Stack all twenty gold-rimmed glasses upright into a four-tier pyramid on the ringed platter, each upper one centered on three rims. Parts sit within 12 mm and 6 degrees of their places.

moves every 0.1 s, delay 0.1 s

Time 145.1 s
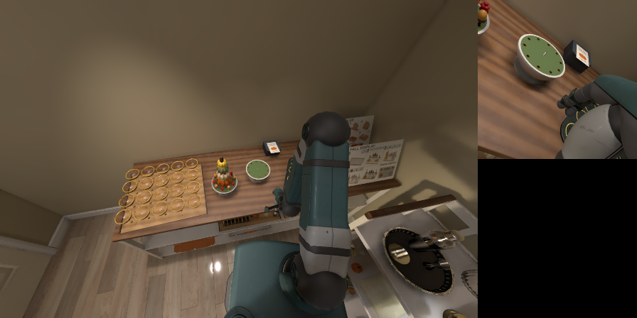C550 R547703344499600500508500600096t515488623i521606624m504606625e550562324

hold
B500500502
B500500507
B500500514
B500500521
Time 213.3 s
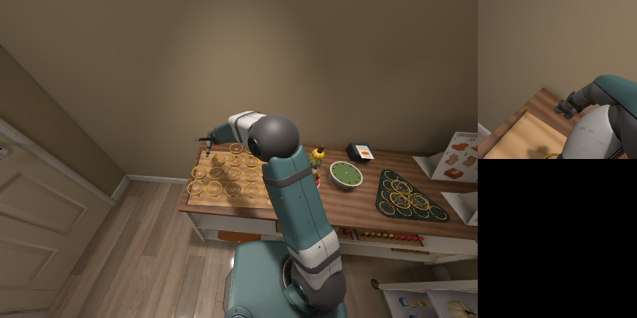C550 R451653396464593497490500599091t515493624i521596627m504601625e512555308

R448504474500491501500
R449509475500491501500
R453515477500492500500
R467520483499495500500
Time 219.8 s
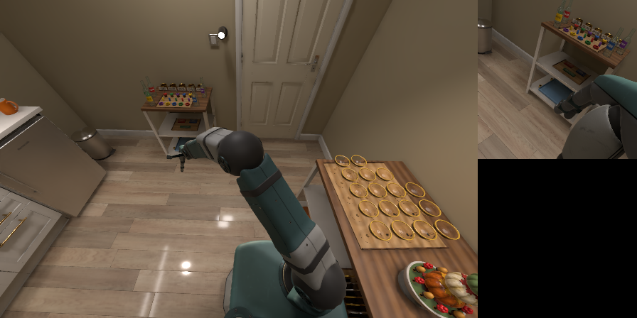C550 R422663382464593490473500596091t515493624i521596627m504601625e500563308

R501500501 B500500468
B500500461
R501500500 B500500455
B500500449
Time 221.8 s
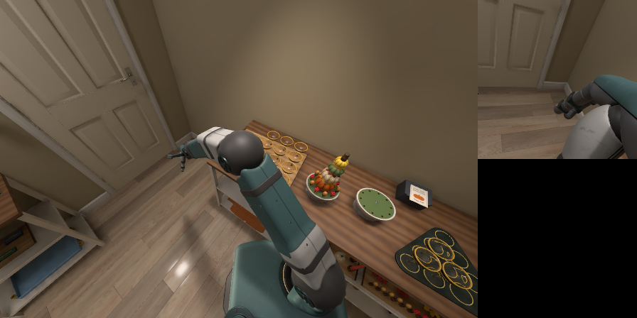C550 R422663382464593490473500596091t515493624i521596627m504601625e502563309

B500500426
B500500430
B500500434
R500500500 B500500438
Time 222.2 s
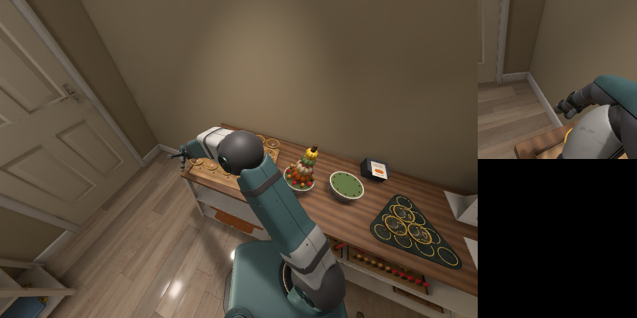C550 R422663382464593490473500596091t515493624i521596627m504601625e501563309

B500500444
B500500449
B500500455
R500500499 B500500461
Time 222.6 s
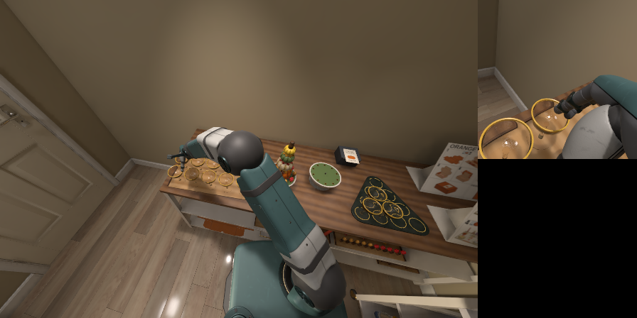C550 R422663382464593490473500596091t515493624i521596627m504601625e500563309

B500500468
B500500475
R500499500 B500500482
B500500488
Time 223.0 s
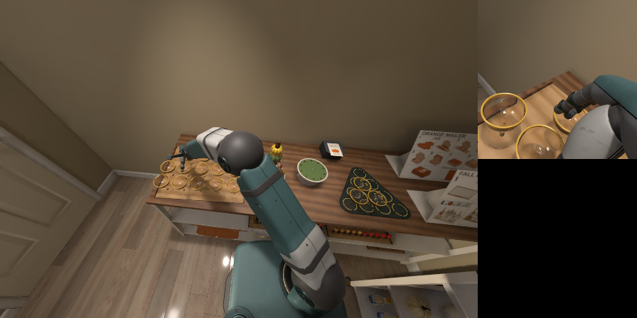C550 R422663382464593490473500596091t515493624i521596627m504601625e500563308

R499500499
hold
R500500500
hold
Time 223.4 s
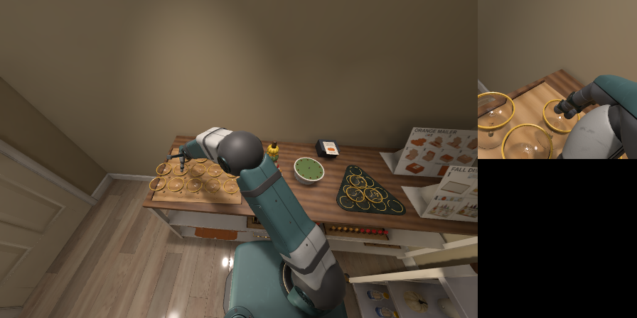C550 R422663382464593490473500596091t515493624i521596627m504601625e499563308

hold
R488505502500499500500
R474511504500497500500
R462517507500496500500
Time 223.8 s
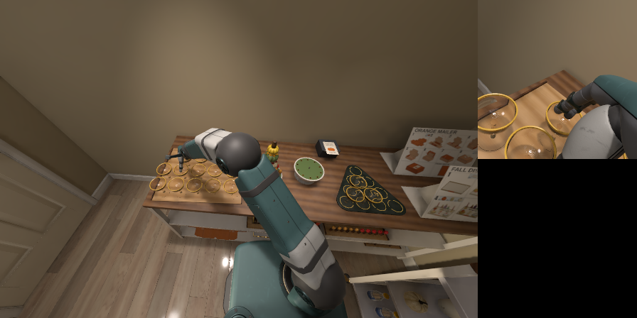C550 R416666382464593489471500596091t515493624i521596627m504601625e496567309

R455520508500496500500
R453521509500496501500
R454520509501496501500
R462516507501497501500
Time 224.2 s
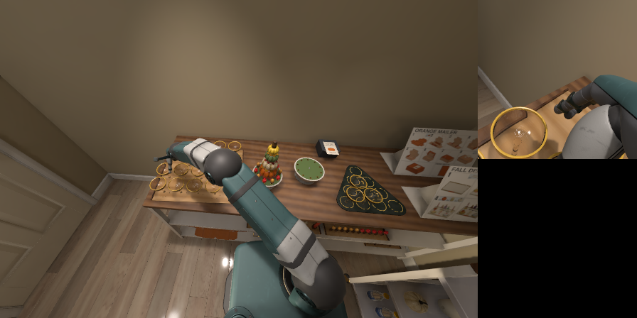C550 R397674386465593487465501594091t515493624i521596627m504601625e486587313

R473511504500498501500
R487505502
R496501501
hold
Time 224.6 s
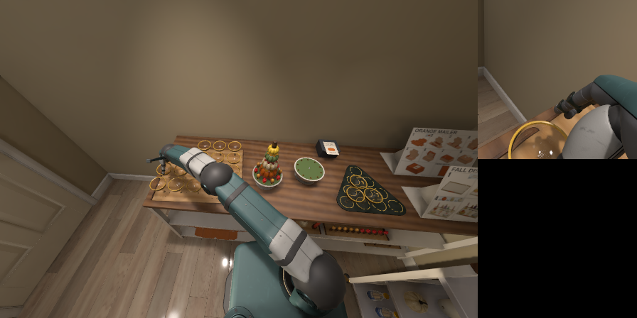C550 R390677387465593486464501593091t515493624i521596627m504601625e483598313

hold
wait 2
R501499501
hold
hold
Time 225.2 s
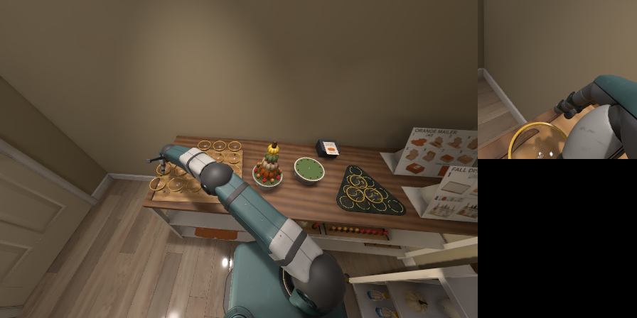C550 R390677387465593486464500593091t515493624i521596627m504601625e483598314

R501500500
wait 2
R500509500
R500517500
R500521500
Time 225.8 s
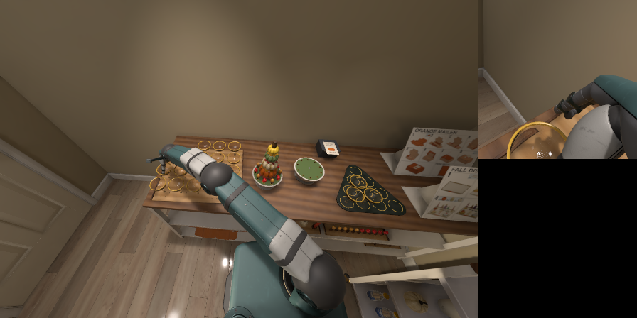C550 R390680387465593486464500593091t515493624i521596627m504601625e482600314

R501518500
R501511500
Ri500507498
Ri500505498
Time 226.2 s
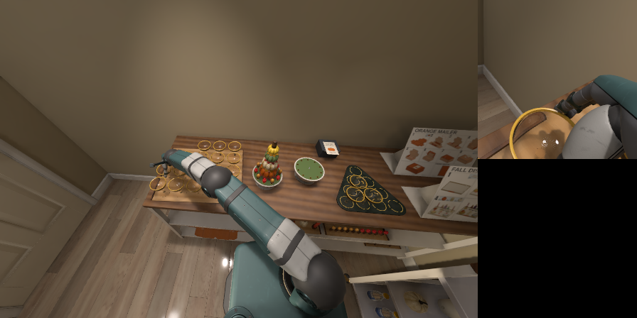C550 R390686387465593486464500593091t515493624i521597627m504601625e482604314

Ri500504498
Rt500507500i500500499m500495500
Ri500501499
Rm500495500
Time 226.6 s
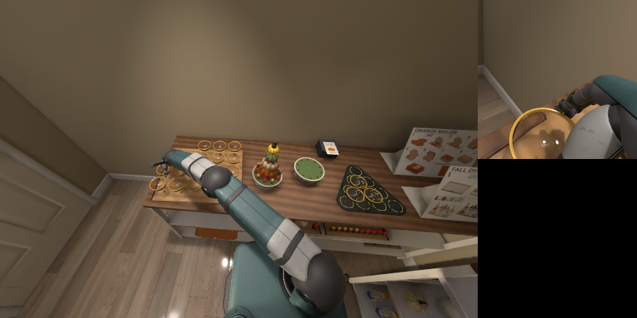C550 R390686387465593486464500593086t515496624i521596627m504599625e482604314

Rt500503500i500508498m500495500
Rt500500501m500495500
Rm500495500
Rm500495500
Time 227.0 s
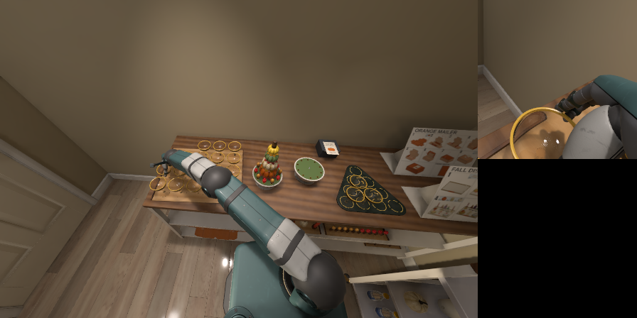C550 R390686387465593486464500593084t515499624i521602625m504592625e482604314

Rt500499500m500495500
Rt500506501i500497501m500498500
Rt500514501i500492502m500497500
Rt501521501i500488503m500496500
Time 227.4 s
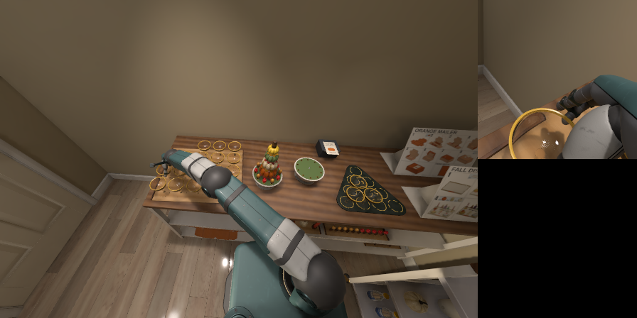C550 R390686387465593486464500593081t515500625i521600626m504591625e482604314

Rt500518500m500494499
Ri500493501m500490499
Rm500489499
hold
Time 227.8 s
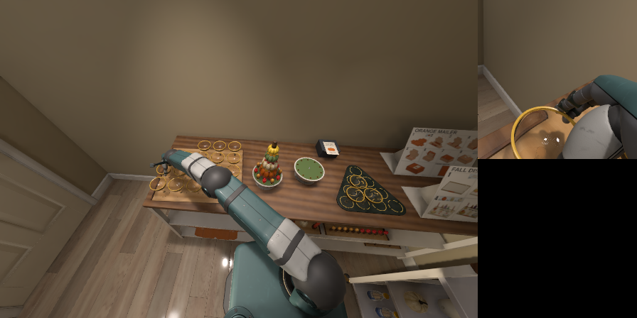C550 R390686387465593486464500593076t515503625i521596627m504592625e482604314

R500497500
R500485500
R500470500
R500455500
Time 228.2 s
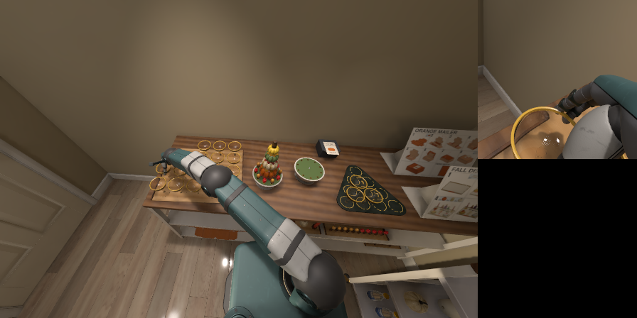C550 R390680387465593486464500593076t515503625i521596627m504592625e483599314

R502447500
R504443502500500500500
R509444504500501500500
R519449508500502500500
